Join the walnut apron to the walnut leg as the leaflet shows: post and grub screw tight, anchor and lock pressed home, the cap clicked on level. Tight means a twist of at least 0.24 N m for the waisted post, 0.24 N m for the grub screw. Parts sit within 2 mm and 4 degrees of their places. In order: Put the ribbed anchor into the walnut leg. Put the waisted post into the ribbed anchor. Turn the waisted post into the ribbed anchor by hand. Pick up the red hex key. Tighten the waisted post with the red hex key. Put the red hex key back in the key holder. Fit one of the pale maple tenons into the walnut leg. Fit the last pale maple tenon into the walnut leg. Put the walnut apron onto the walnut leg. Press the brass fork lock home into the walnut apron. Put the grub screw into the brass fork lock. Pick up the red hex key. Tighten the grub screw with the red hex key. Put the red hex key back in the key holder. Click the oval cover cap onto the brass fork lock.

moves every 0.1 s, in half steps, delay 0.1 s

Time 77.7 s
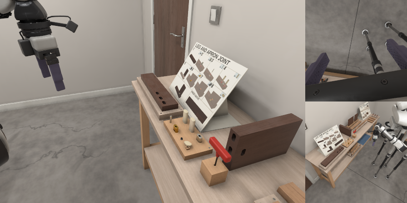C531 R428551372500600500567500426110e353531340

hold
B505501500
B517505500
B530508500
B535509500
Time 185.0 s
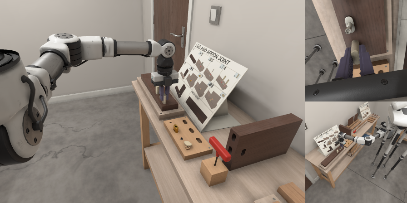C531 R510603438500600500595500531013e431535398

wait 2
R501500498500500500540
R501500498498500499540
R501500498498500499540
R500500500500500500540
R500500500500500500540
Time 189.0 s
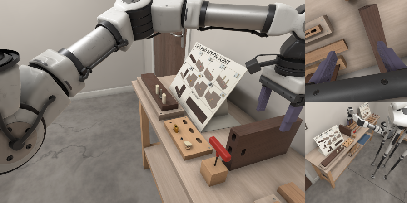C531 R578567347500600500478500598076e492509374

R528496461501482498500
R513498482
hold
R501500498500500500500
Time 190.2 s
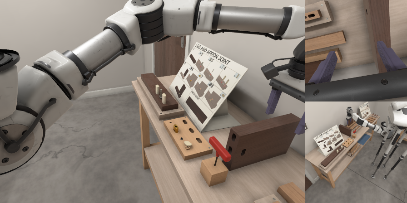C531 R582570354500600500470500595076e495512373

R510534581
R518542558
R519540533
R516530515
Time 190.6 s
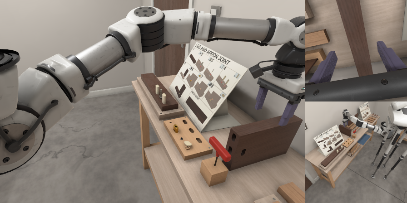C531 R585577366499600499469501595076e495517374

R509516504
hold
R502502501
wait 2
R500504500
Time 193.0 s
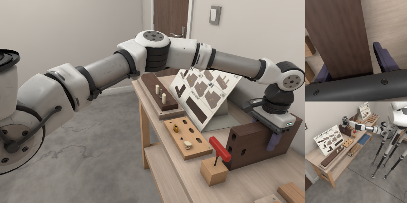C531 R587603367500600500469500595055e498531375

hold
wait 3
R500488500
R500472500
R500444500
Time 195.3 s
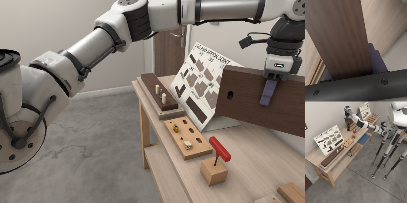C531 R574561363500600500555500584040e486511379

R466486489500566500500
R469488490500562500500
R473488492500554500500
R479490494500538500500
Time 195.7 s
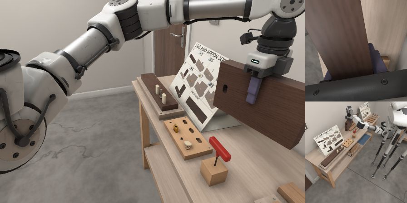C531 R566559361500600501590499544040e479512383

R486490497500522500500
R493492497499510502500
hold
R501494498498500499500
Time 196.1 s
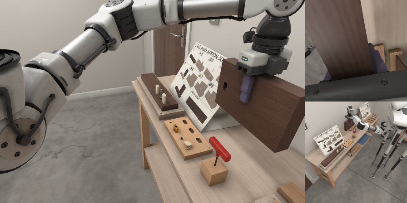C531 R564558360500600501595500530040e478512384

hold
hold
B500502500
B501505500
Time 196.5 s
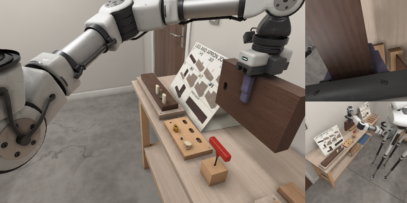C531 R564559360500600500595500530040e478512384

B502508500
R497494501 B504512500
B504516500
B505519500
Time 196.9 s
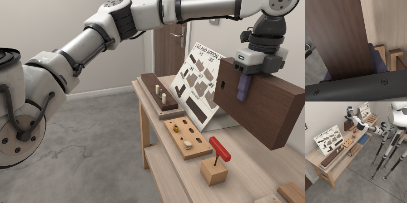C531 R562559364500600500595500530040e476512389

B506522500
B507525500
B507528500
B508531500
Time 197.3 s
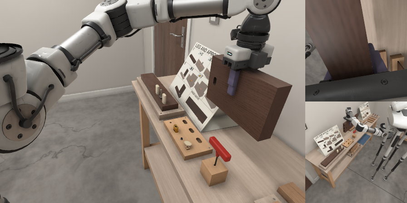C531 R558559372500600500595500530040e471512398

B508534500
B509536500
B510538500
B511540500
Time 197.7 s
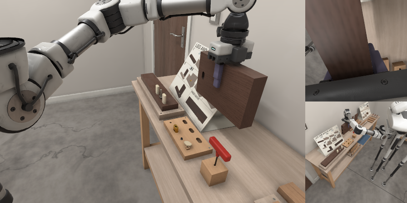C531 R552559384500600500595500530040e466512408

B511542500
B511544500
B511545500
B511546500
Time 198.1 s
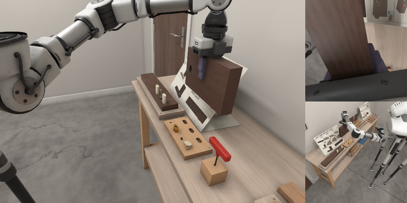C531 R542559402500600500595500530040e455512428

B512546500
B512547500
B512547501
B512547501
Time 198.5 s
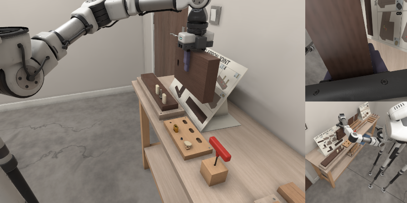C531 R533559420500600500595500530040e446512446

B512546500
B512546499
B511545500
B511543500
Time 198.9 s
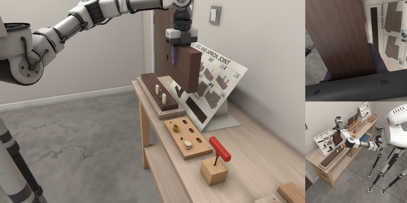C531 R525559435500600500595500530040e439512459

B511542500
B511540500
B510538500
B509536500
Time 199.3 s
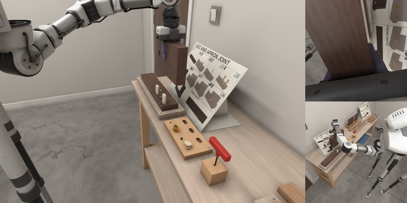C531 R515559453500600500595500530040e429512479

B508534500
B508531500
B507528500
B507525500
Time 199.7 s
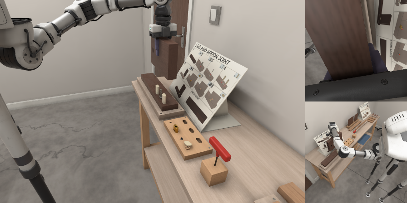C531 R508559466500600500595500530040e422512491

B506522500
B505519500
B504516500
B503512500
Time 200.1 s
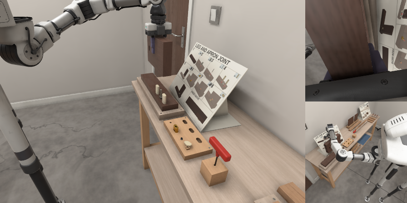C531 R505559473500600500595500530040e419512497

B502508500
B501505500
hold
hold
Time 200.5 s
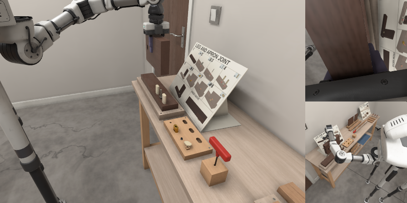C531 R503559477500600500595500530040e417512501

hold
R502494501493500497500
R506496502483500494500
R511498504468500490500
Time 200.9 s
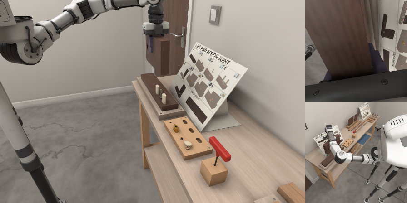C531 R503559477501600498595500530040e417513501

R516500504454500487500
R521502506441500482500
R522500509433498479500
R524498509429498479500
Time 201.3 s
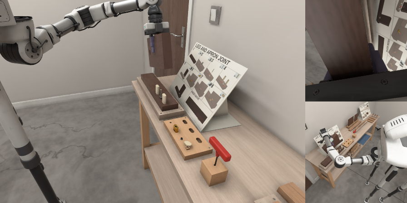C531 R507560478512592462595499530040e412530508

R524496509431500480500
R522496509437500480500
R518494509446500484500
R512494507462498488500
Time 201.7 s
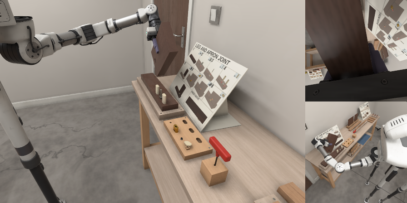C531 R512560480524561424595500530040e413549508

R507494505477498493500
R504494501489500496500
hold
R498494499498500499500
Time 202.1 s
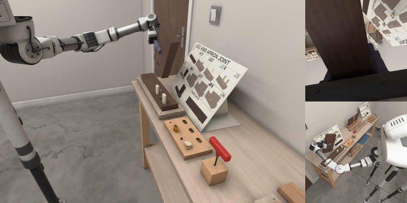C531 R514560481527548416595499530040e414553507

R498494499
hold
R498496489494500498500
R494494476489500496500
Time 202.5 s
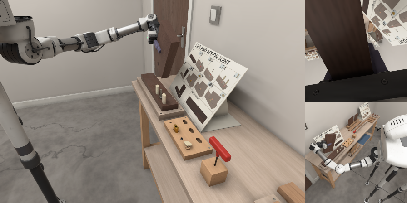C531 R514560481527547416595500531040e413554507

R489492455479500494500
R486492437471500491500
R483494421466502489500
R483492416464502488500
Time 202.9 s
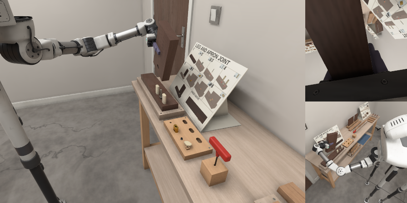C531 R512559470529532410595499531040e409566506

R482492418462502488500
R482492423464502488500
R485500439471500491500
R489510457481500495500
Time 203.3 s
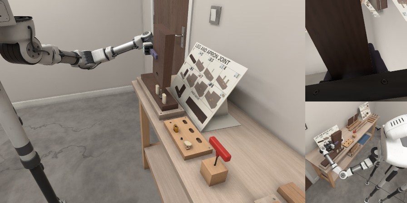C531 R509559455530509405595499530040e406579502

R493518478489500496500
R497520492
R498512499
hold
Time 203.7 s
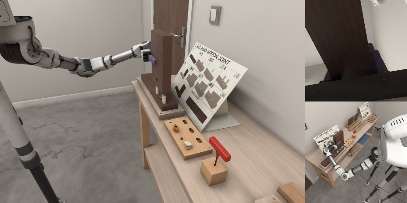C531 R508562450530500405595499530040e404587498

hold
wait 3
R500494500
hold
hold
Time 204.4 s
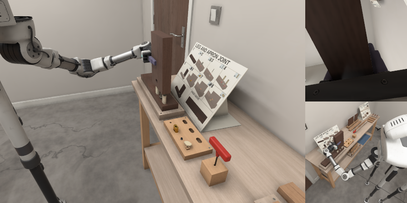C531 R508563450530500405595499530040e404587498

R498496499
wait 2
R500500500
R500504500
R499506497e497500501
R498506499496500499500
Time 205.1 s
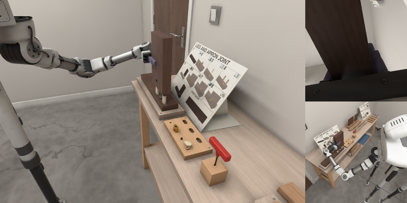C531 R508564450530500405595499530040e403588498

R500506500
R500508500
R498508499
R498508499
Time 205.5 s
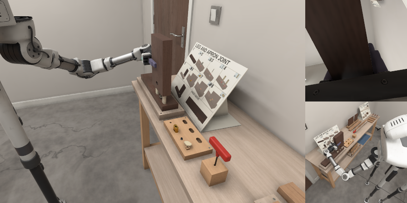C531 R508566450530499405595499530040e403589497

R500506500
R501506498
R498508499
R498508499
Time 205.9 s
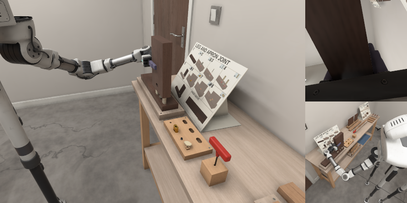C531 R508569450530499405595499530040e403590496

R500506500
R500506500
R498508499
R498508499
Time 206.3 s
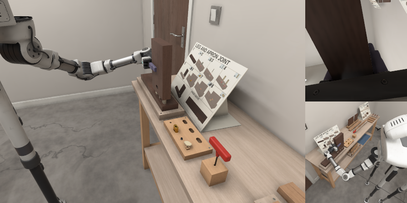C531 R508571450530499405595499530040e403590496

R500506500
R500506500
R498506499
R498508499
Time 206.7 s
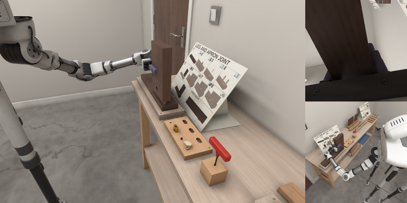C531 R508573450530499405595499530040e402591495

R500508500
R500508500
R498506499
R498506499
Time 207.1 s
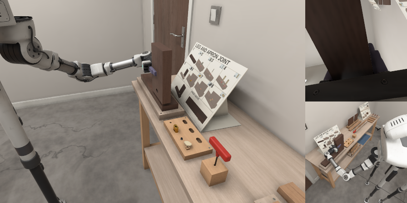C531 R508576450530499405595499530040e402593494

R498506499
R500506500
R500504500
R499502497
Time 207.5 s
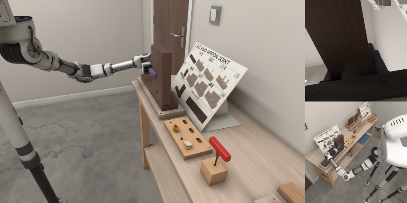C531 R508578450530499405595499530040e402593494

hold
hold
R500500500497500501500
R500498500498500499500
hold
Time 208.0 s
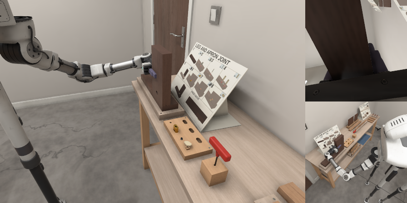C531 R508578449530500405595499530040e402593494

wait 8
R500500500500500500522
hold
hold
hold
hold
hold
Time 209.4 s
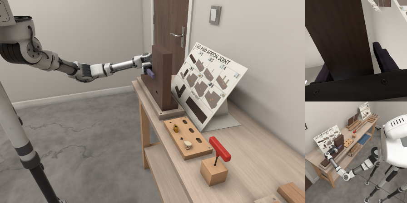C531 R508578449530500405595499530062e402593494

R499500502
R495500513
R491500529
R484500552497500501500
R478500573499500502500
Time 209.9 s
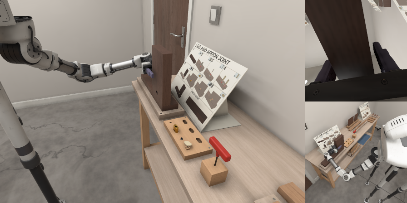C531 R507578453530500405595499530062e401593495

R472500590503500503500
R468500595512500509500
R457500597532498529500
R447498593551494552500
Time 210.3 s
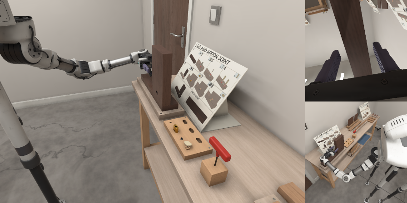C531 R501578469530504405595501530062e398589499

R443498587558484567500e446370567
R444504575555474575500
R449508555540462580500
R455510534527450581500
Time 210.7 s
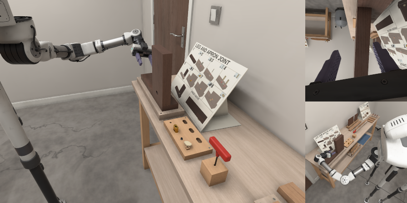C531 R488579489526555421580533550062e386559513

R461512517517440579500
R463512507513434573500
R464512505512430569500
R466512506511426566500
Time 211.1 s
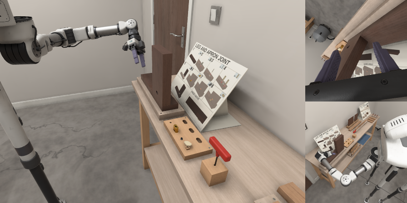C531 R481581492521575437533555576062e380546515

R466510506513420561500
R466510506516418558500
R464510505519416552500
R464510505518414548500e491398477
